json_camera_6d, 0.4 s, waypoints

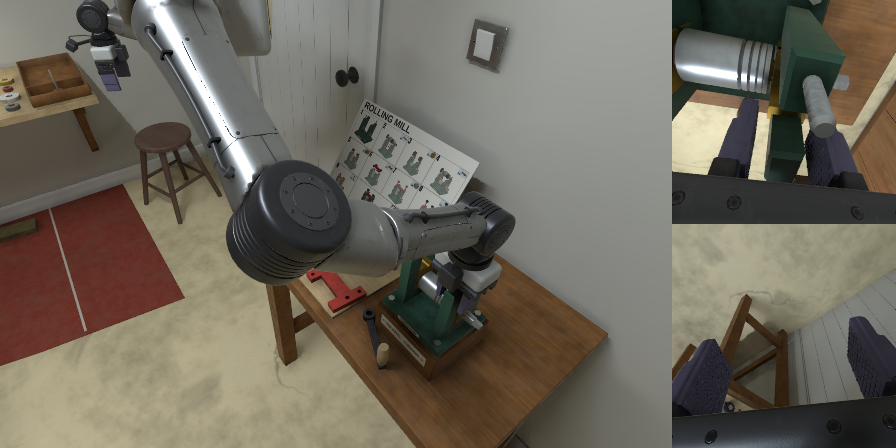R -645 -428 1180, 0 74 67, -11 -67 73, 94. L 215 126 711, 0 74 67, 59 55 -60, 40. Base. Camera 767, 0 -74 -67
{"right": {"position": [-0.645, -0.428, 1.180], "rotation": [-0.994, 0.075, -0.085, -0.113, -0.669, 0.735], "gripper": 0.094}, "left": {"position": [0.215, 0.126, 0.711], "rotation": [0.808, -0.396, 0.436, 0.589, 0.546, -0.596], "gripper": 0.040}, "base": [0.000, 0.000, 0.000]}

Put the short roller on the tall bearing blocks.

{"right": {"position": [-0.645, -0.428, 1.180], "rotation": [-0.994, 0.075, -0.085, -0.113, -0.669, 0.735], "gripper": 0.094}, "left": {"position": [0.190, 0.053, 0.690], "rotation": [0.756, -0.436, 0.487, 0.654, 0.513, -0.556], "gripper": 0.059}, "base": [0.000, 0.000, 0.000]}
